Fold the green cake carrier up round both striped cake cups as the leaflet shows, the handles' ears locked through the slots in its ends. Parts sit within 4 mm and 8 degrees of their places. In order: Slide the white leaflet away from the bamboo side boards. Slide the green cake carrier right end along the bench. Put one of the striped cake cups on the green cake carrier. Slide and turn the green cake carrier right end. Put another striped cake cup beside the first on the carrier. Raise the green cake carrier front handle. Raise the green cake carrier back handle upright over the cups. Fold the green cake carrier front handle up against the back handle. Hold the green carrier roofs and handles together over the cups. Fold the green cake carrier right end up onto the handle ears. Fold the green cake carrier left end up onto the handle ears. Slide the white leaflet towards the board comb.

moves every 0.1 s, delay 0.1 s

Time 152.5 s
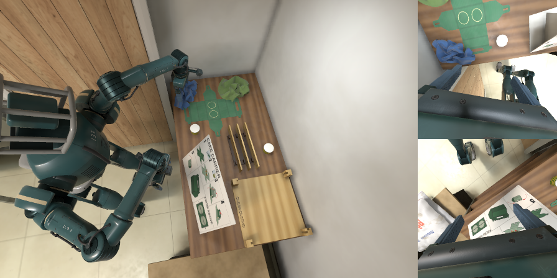C566 R459725306501600500523500597110e424681240 L476720414500600501477501403110e427644360

hold
R500498500 L500498500
R500491500e500491500 L500491500e500491500
R500482500e500482500 L500482500e500482500
R500476500e500477500 L500476500e500477500
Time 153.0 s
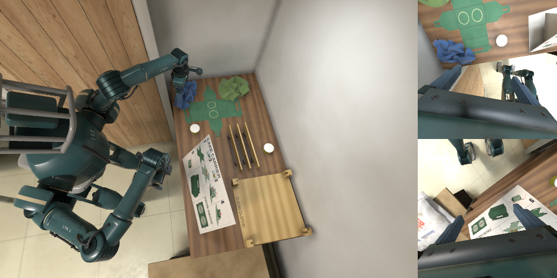C566 R459721306501600500523500597110e424677240 L476716414500600501477501403110e426640360

R500473500e499476500 L500473500e500477499
R500474500e499476500 L500474500e500478499
R500477500e500478500 L500477500e500479500
R500481500e500480500 L500481500e500479500
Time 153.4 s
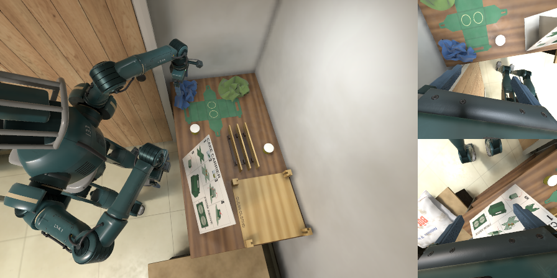C566 R459710306500600500523500597110e424667240 L476705414500600501477501403110e426631360

R500481500e500480500 L500481500e500479500
R500484500e501481500 L500483500e500480501
R500490500e501486500 L500490500e500484502
hold
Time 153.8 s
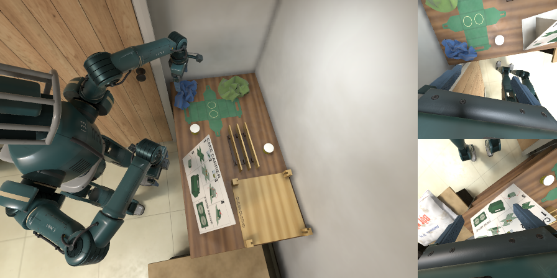C566 R459704306501600500523500597110e424660240 L476698414501600501477501403110e426623360

hold
hold
hold
R502499498500502500460
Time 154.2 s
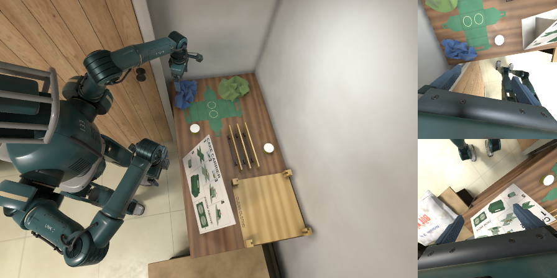C566 R459704306501600500523500597110e424659240 L476698414500600501477501403110e427622361

R514501492497512498460
R527503484493523496460
R533503480492529496460
R534503479492531496460
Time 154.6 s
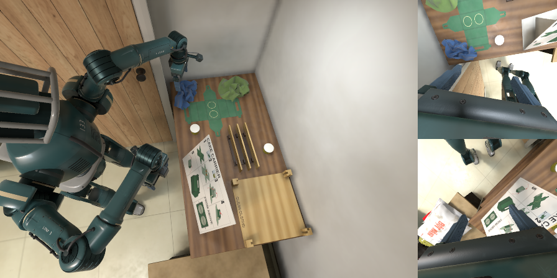C566 R457705295494600494549508587084e421659235 L476698414500600501477501403110e427622361

R533503479491531495462
R533503479491530495500e510491482
R532503480492530495500e508486480
R532503479492530496500e509491480
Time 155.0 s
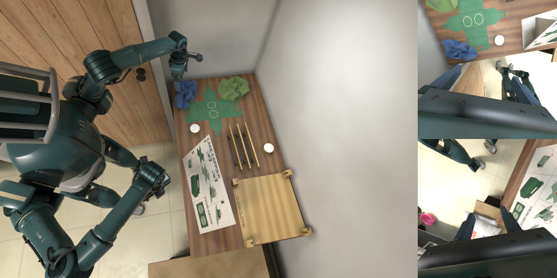C566 R454706279481598490580521556048e415656228 L476698414500600501477501403110e427622361

R533503478491530497500
R535503478491530499500 L500499500
R535503478491530502500
R536504477491530503500e512499473
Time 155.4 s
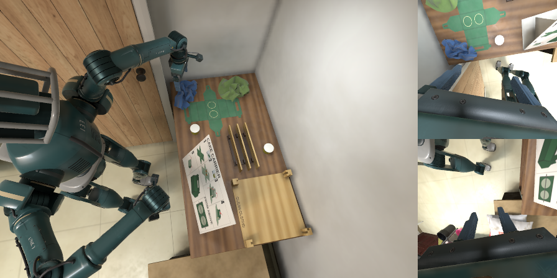C566 R450707263467594497593534515046e408658219 L476698414500600501477501403110e426623361

R536504477491530503500e510498473
R535503478492530503500e511503474
R535503478492530503500
R534503479492528503500
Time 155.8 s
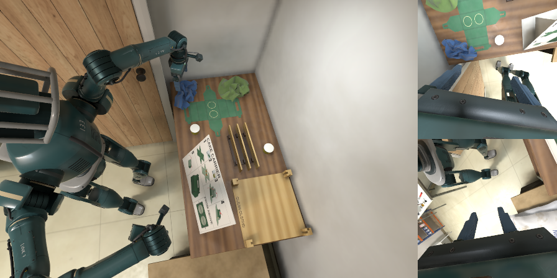C566 R446709246457589515585546475046e399659211 L476698414500600501477501403110e426622361

R521502487495517502500
R507501496498506501500
hold
hold
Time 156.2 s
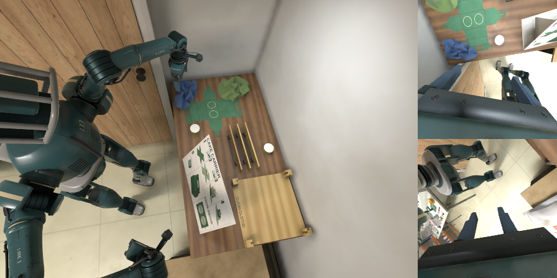C566 R445709239455586522578550462046e396661208 L476698414500600501477501403110e426622361

R500500500
hold
hold
Le506505502
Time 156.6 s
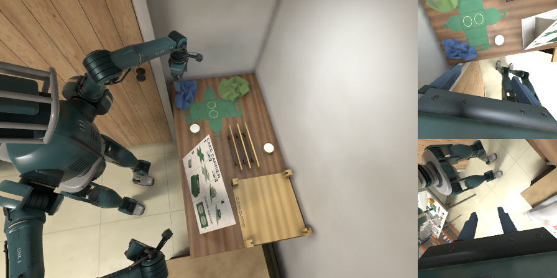C566 R445709239455587522578550462046e397661208 L476698414500600501477501403110e426622361

Le510509504
hold
hold
hold
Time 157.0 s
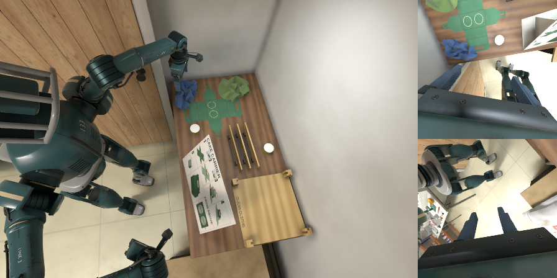C566 R445709239455587522578550462046e396661208 L476698414500600501477501403110e428625358

L475484500494499514474
L452466500487498528500
L446453499485495535500
L451448497487493536500
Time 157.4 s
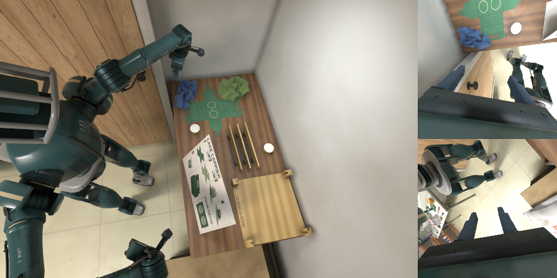C566 R445709239455587522578550462046e397661208 L471686428477594525478520405087e435631357

L459441494488491536500e507521518
L468438493489489536500e504520518
L477436494491488537500e504521518
L485436495492488537500e504523517
